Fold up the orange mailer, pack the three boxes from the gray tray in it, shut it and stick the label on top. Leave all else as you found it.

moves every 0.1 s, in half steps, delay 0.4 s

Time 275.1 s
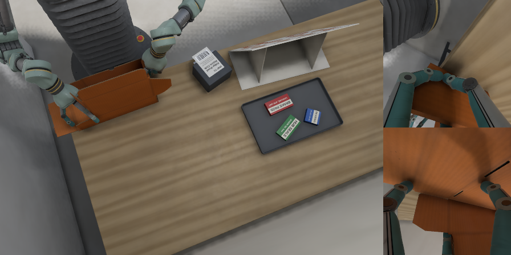C575 R407778336546581465585471544133t500425646i564537647m435537647e331762396 L465781381472595489595526485011t500498644i514491639m483486645e514735449

Lt494473478
Ri514494497 L494500496502496498500t494473477i502487503
L492502492504498490500t494473477
Ri514494496 L492504490508498482500t494473477i502486504
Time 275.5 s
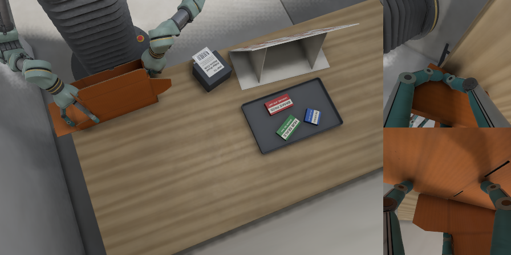C575 R407778336546581465585471544133t500425646i564537647m435537647e331762396 L465781381473596489596525486011t500498644i515491639m483486645e514735448

Rt500500501 L490508486510500474500t494474479
Ri515494496 L490510484512500470500t494474479i501486504
L490514484510498472500i486509491m531523476
L490518484510496476500
L490520486508496480500
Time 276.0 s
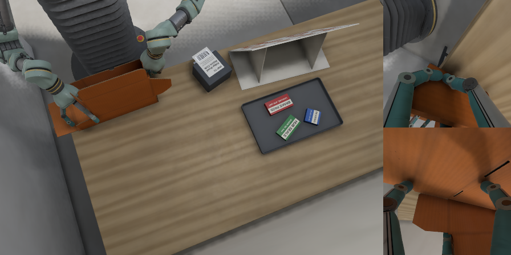C575 R407778336546581464585471544133t500425647i564537646m435537647e331762396 L465781381483598493598516485012t500498644i516490640m484486644e513733444

L488522488508498482500t500476481i492505496m527525478
Rt500501500 L486524490508498482500
Ri515495497 L486526490508498482500
L486526490
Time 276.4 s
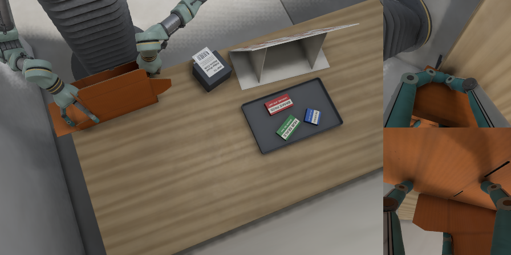C575 R407778336546581464585471544133t500425647i564537646m435537647e331762396 L466781380494600497599505486008t500497643i511494637m488483642e510730437

Ri516495496m501501499
Ri516495496
L486524492504496494500
Rm500502500
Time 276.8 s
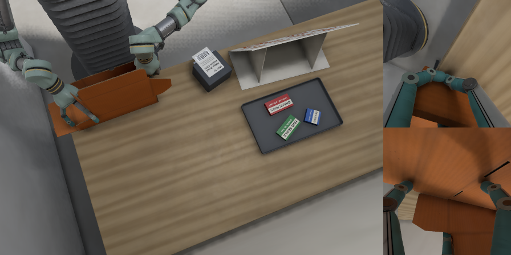C575 R407778336546581464585471544133t500425646i564537647m435537647e331762396 L466782380502600500599498485008t500497643i511496638m490481641e508728433

Ri517495496m500503500
hold
Rt500502501 L486526492t500487491i495502497m514513492
L486520492t500499500i499500500m501500500
Ri517496495 L486512492t500502500i501499500m499500500
L484502494t500502500i502498501m497500501
Rm500502500 L486496496t500502499i501496501m495500501
L486496496t500512500i508492503m489498502
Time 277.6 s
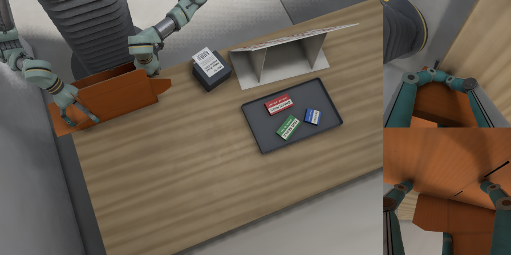C575 R407778336547581465585471544133t500425646i564537647m436537646e331762396 L466782379503600500599497485009t500497644i512496638m491481641e508728432

Ri517495496 Lt500529500i522483506m475496504
Lt500540500i534475506m465491503
Lt500535501i542469501m458486500
Rm500500501 Lt500525501i539469495m460486495
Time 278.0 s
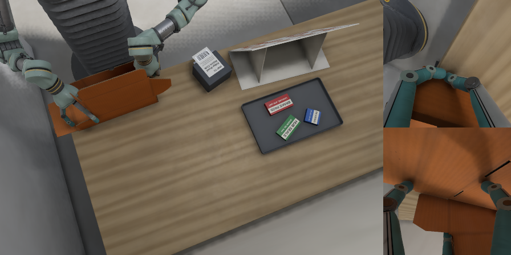C575 R406778336546581464585471544133t500426647i565537646m436538646e330762396 L466782379503600501599497485014t500502645i517498639m488478642e508728432

Li528475492m469492494
Ri515495497 Li514482493m481497495
Rt500499500i514495497m501499500 Li503489497m493501499
Li495494500m501503501
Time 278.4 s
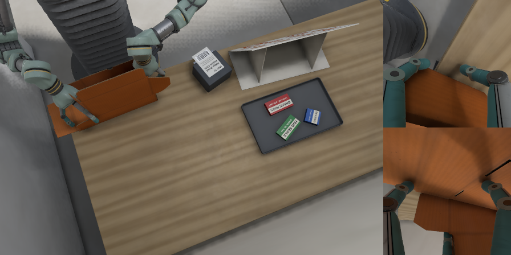C575 R406778336547581465584470545134t500427647i566537646m436539646e330762395 L465782378503600501599497485096t500544646i557473646m447467646e508728431

L492494500i491499502m507506503
Rt500499500i513495497 L492488502i488502504m511507504e494494490
L492482504i487504504m513508505e496490488
Rt500498499m499500499 L492476504i488505503m514508504e498486488
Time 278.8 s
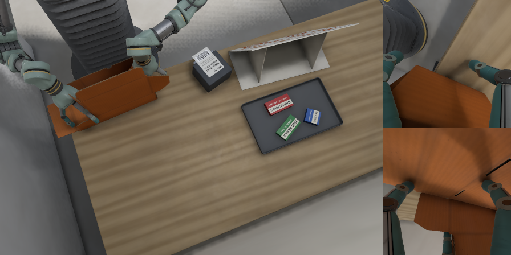C575 R406778336547581466584470545133t500427647i566537647m436538647e330762395 L465782379504600501599496485135t500552646i576455640m423461640e507728431

Ri512495496 L492462504i489504503m514507504
Ri512495497 L494440502i492503502m514506503
Rt500498500 L498422500i493503501m514505502
Ri511495498 L500412498i495503501m510502501
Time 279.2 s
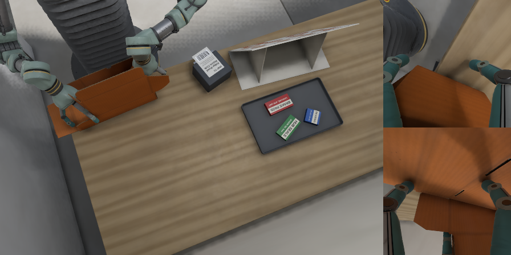C575 R406778336548581466584470546133t500427647i566537647m436537647e330762395 L465781379504600501599496485120t500553646i563460645m432466644e508727431

Rt500497500 L510412500i496502501
Ri510495498 L524420504i496501501m503500500
Rt500497500 L542444506m498498500
L556480510i499502500m495497499e530486530
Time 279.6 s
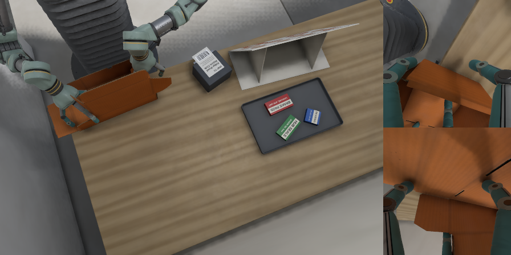C575 R406778336547581466584470546134t500426646i566537646m435537646e330762395 L464770380505600501599495486102t500552646i555467646m448471647e510718428

L554510510i500502499e522514534
Ri509495499m501501501 L536526506502500500500i499503499e510528526
L518532502i497503499m498500500
Rt500497500i508495499 L508536502i496503500m500503501
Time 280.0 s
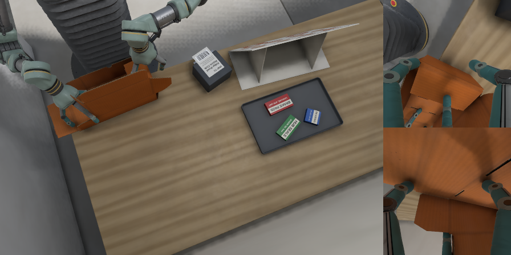C575 R406778336547581466584471546134t500427647i566537646m435537646e330762395 L469760380505600501599495487100t500553646i552468647m448470647e514710429

L506536502i495503500m501505502
Ri508495499 L506534502i496503500
Rt500496500 Li497502500m506510503
Ri508495499 Lm509513504
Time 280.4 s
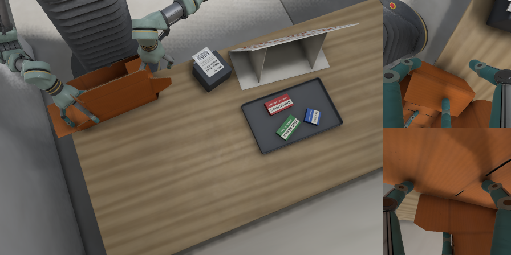C575 R406778336547581466584470546134t500426647i566537646m435537647e330762395 L473762381503600500599497486103t500552646i550471646m444463645e516713433

Lm512515505
Rt500496499i507495499m501500500 Lm514517505
Lm515518505
Lm516520505
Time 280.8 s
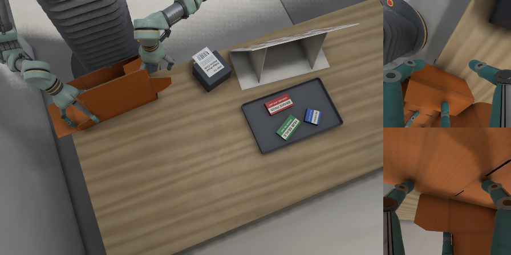C575 R406778336547581466584471546133t500426647i566537646m435537647e330762395 L473764381502600498599498485105t500552646i546473646m438457643e516716435

Lm517521504
Rt500495499i507495500 Lm518523504
L508522502m518524504
Rt500495498i506495500m501501499 Lm518524503
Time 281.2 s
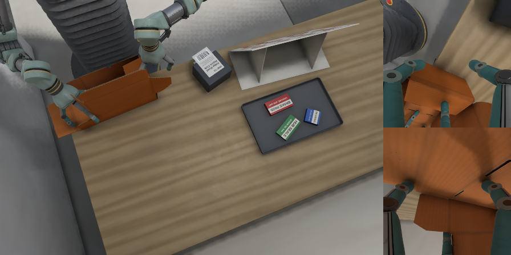C575 R406778336547581465584471546133t500426647i566537646m435537647e330762395 L473764381501600498599498485103t500552646i546474646m439459644e516716435

Lm518525503
Lm518524502
hold
Lm514516501
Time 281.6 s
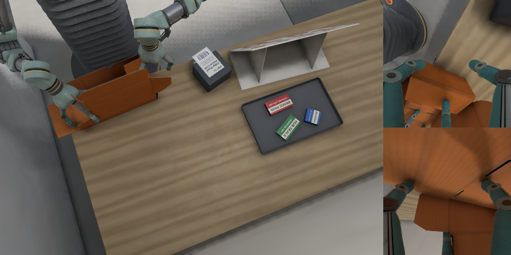C575 R406778336548581466583470546133t500426647i565537647m436537646e330762395 L473763381501600497599498485097t500553646i546474646m444468646e516716435

Lm513515501
Rt500494499m501501501 Lm513514502
Ri506494499 Lt500483500i512493500m500497500
Lt500480501i508496501m509502500
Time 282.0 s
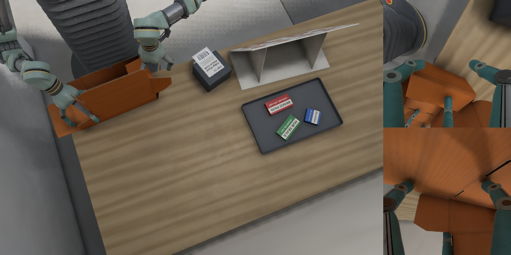C575 R406778336548581466583470547133t500426646i565538647m435537646e330762395 L472763381502600497599498485095t500553646i546474646m446472647e516715435

Ri505494499 Lt500480501i507496501m515503499
Lt500483500i505497502
Ri505495500 Li505497501m515506501
Li506497500m514505501
Li507496500
Li507496500m513504501
